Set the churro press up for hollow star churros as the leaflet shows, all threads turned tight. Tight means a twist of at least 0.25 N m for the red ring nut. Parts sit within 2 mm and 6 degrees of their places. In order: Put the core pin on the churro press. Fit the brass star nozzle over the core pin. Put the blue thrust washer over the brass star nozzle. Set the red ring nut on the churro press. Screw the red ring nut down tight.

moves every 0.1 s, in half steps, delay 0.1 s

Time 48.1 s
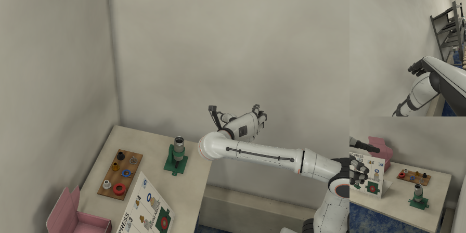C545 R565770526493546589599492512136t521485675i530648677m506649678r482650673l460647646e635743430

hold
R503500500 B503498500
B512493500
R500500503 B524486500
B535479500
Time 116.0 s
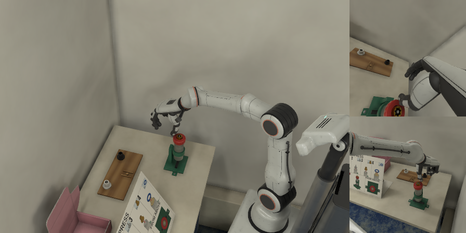C545 R498846574500600499416500554063t523529676i533614678m509613678r486557594l470555584e596745491

R542502503t496489501
R541502488t500489501
R538502476t502490501
R529502466t504492501
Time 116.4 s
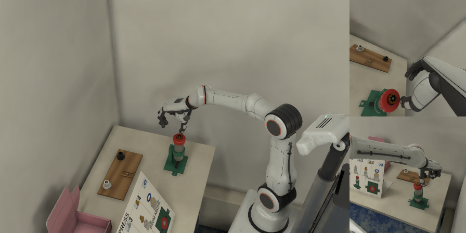C545 R506846576499600500415499553069t514523676i533614678m509613678r486557594l470555584e599744488

R515500461t506495500
R502500462t506498500
R495500469t507501500
R493500482t505503500
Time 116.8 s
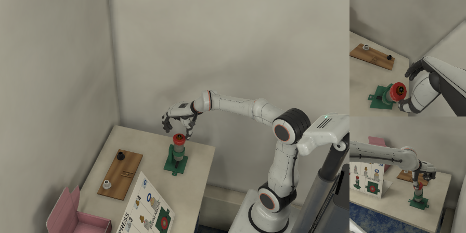C545 R510847568499600500415499553078t518514676i533614678m509613678r486557594l470555584e604743482

Rt505505500
Rt504506500
Rt503507500
Rt502508500
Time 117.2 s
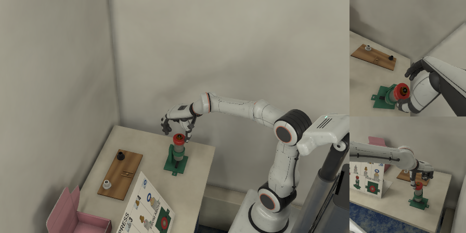C545 R509847566500600500415500553078t522514677i533614678m509613678r486557594l470555584e605743481

R496498499t502509500
R489498491t502510500
R480498486t502511500
R468498487
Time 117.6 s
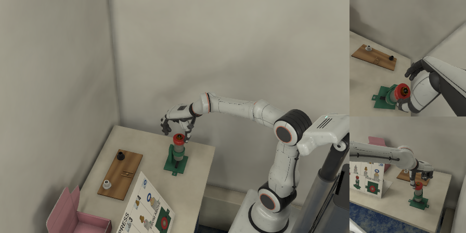C545 R509847565500600500415500553077t522515677i533614678m509613678r486557594l470555584e605743481

R458500494t501512500
R455500508t499512499
R460502522t497511499
R470502535t494510499
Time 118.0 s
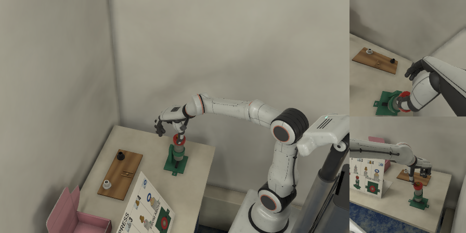C545 R501846563500600499416501554073t527519677i533614678m509613678r486557594l470555584e601744484

R482502542t491506499
R499500545t489501500
R514500543t491496500
R528500537t493493501
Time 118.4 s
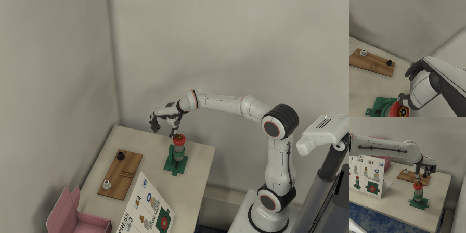C545 R496847570500600499416501554061t523531676i533614678m509613678r486557594l470555584e596745490

R536502526t496491501
R545502509t497489501
R548504495t500488501
R541504479t503488501
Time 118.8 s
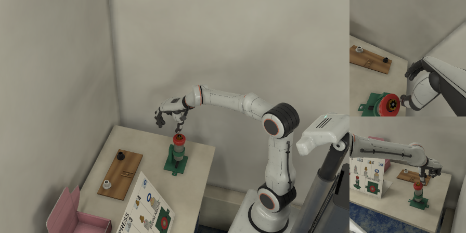C545 R503847577500600500415500553064t516528676i533614678m509613678r486557594l470555584e597745490

R532502469t505490500
R519502459t506492500
R506502455t507495500
R491502456t507499500
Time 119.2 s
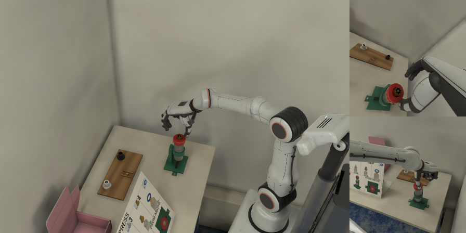C545 R510847571499600500415499553077t516515676i533614678m509613678r486557594l470555584e603743484

R478502463t506502501
R466500477t504504500
R459500490t504507501
R458500505t502509500
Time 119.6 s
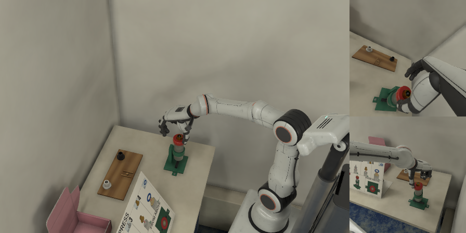C545 R506847563500600500415500553081t522511677i533614678m509613678r486557594l470555584e604743482

R462500518t500510500
R470500532t497511500
R482502542t494511500
R499500548t490509499
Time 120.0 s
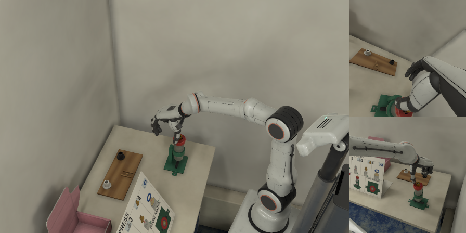C545 R497847565500600499416501554076t531516677i533614678m509613678r486557594l470555584e598744487

R515500547t487503499
R528500537t489497500
R538502525t492494500
R547502510t495492500
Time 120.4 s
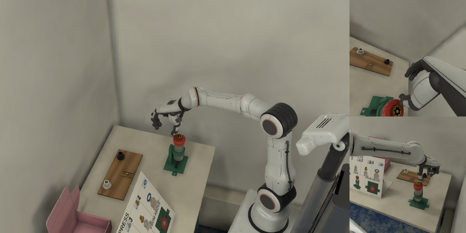C545 R498847575500600499416500554063t520529676i533614678m509613678r486557594l470555584e596745491

R547502496501498499500t498489501
R536500479501486499500t502490501
R527498468500472500500t504492501
R526498461500466500500t505494500
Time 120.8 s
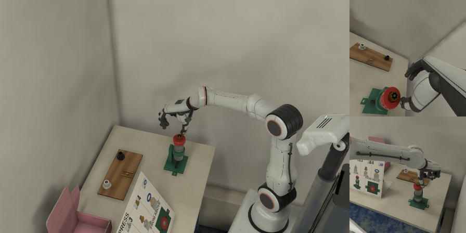C545 R507847575500600500413500549071t515521676i533614678m509613678r486557594l470555584e600744488

R526496458499470501500t505502500i500497499m500498500
R522510459497482500500t503506500i500498500r500500499
R516522465499494499500t503518499i500493499m500494499r500500497l501501498
R509518480t501503500i500498500m500498500r500500499l501500500
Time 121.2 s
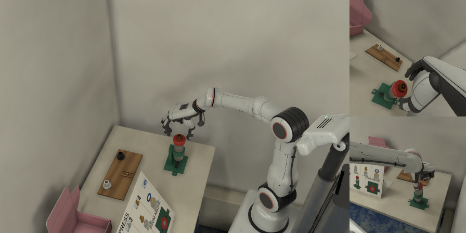C545 R512848566499600501405499530071t520519676i533612678m509612678r486557594l470555584e603743484

R503504494t501508499i500495499m500495499r500500499l500500499
Rt500494501i500502501m500502501r500500501l500500502
Rt500502501i500496501m500496501r500500501l500500501
R501500499t500502501
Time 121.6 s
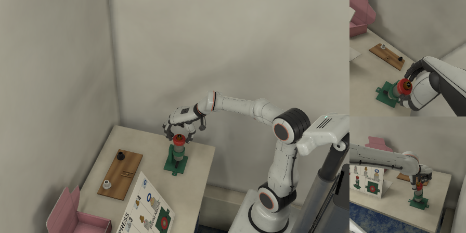C545 R513850563500600501405500530058t522528676i533607677m509608677r486557593l470556583e604743483

Rt500505500i500494500m500495500
Rt500505500i500494500m500494500
Rt500501500i500499500
Rt500508499i500495499m500497499r500500499
Rt501523495i499488497m500491496r500501496l501500497
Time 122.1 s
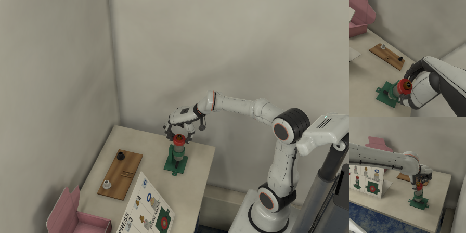C545 R513850563500600500405500530053t522529677i534604679m509603679r486557594l470556584e604743483

Rt503536490i498481496m500484494r500500496l501501496
R501498499500508500500t503539488i498480495m500482494r500500496
R501498499500524500500t503539488i498479495m499481494r500500496l501501496
R500498500500536500500r500500496
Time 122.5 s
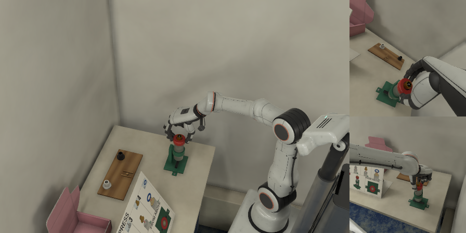C545 R513851563500600500406500535049t520532676i534603678m509603677r486557589l470556581e604743483

R501498501501538501500t506538488r500501496l501501497
R501498501501536501500r500501496l500501497
R501496501500534500500
R501496501501534499500r500501496l500501497
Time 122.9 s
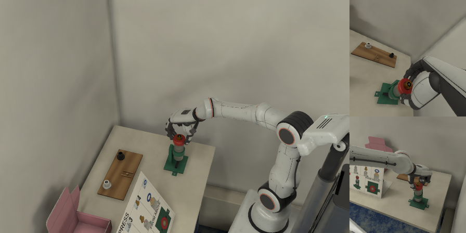C545 R513851563500600499419500559049t519532676i535602678m508602677r486558584l470558576e607743479

R501498501503534500500
R501496501501532501500t509538489i496479495r499501497l500501497
R501496501500530500500
R503496503501522499500t512538489r499502498
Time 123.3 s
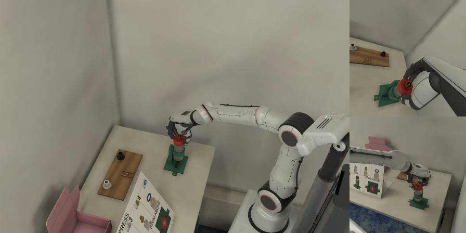C545 R513851563499600500435500576048t516532676i536601678m508603678r486559581l469559573e608743477

R503496503501512499500
R503496503500506500500t515539488r500502499
hold
hold
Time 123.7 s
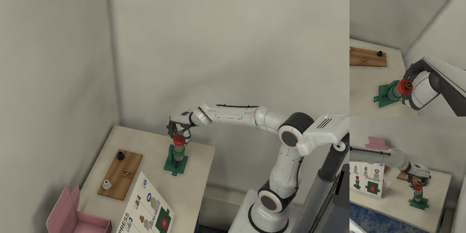C545 R513851563500600500440500580048t515532676i536601678m508603678r486560579l469559572e608743477

Rt508520496i497490498m500490497
Rt499500500i500499500m500499500r500499500
Rt500499500i500501500m500501500
Rt500499500i500502500m500502500
Rt501499500i500502500m500503500
Rt500499500i500502500m500503500r500501500
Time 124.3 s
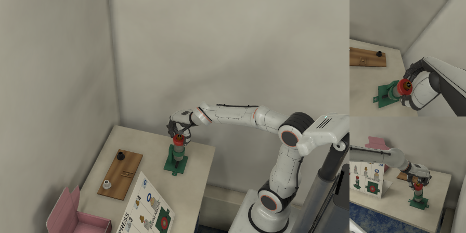C545 R513851563500600500441500581053t515529676i536603678m509604678r486560580l469559572e608743477

Rt503492500i499508500m500508500r500500504l501498504
Rt505488500i498511500m500511500r500499505l500498504
Rt505491500i498508500m500508500r500497510l501498508
Rm500502500r500498507l501498506
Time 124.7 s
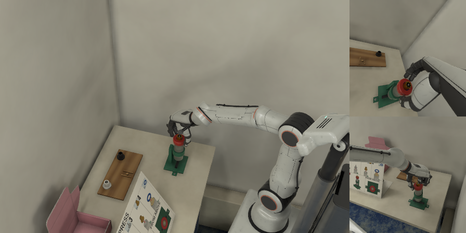C545 R513850563500600500441500581068t518522676i535611678m509612678r486559583l469557575e608743477

Rt502500500r499500505l500500505
Rr500500503l500500502
Rr500500503l500500503
hold
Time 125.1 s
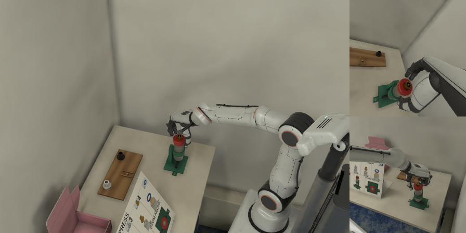C545 R513850563500600500441500581074t521518676i534614678m509614678r486558591l469556582e608743477

R501488501r500500502
R501472501
R506452497
R511434489
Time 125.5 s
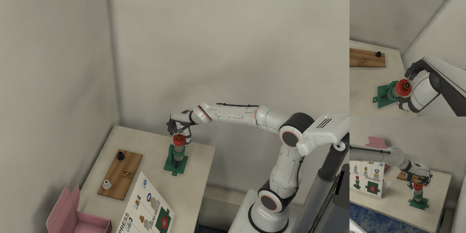C545 R513848563500600500441500581074t521519676i534614678m509614678r486557593l469556584e609743477

R527428476
R547434460
R559446451
R557454450
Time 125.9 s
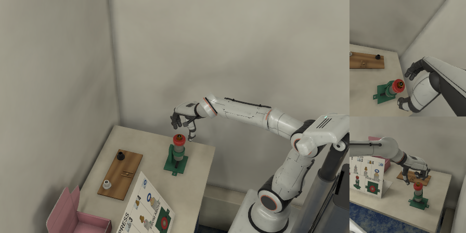C545 R519833558499600501441499581074t521519676i534614678m509614678r486557593l469556584e619744468

R547464460
R534474472
R520486483
hold
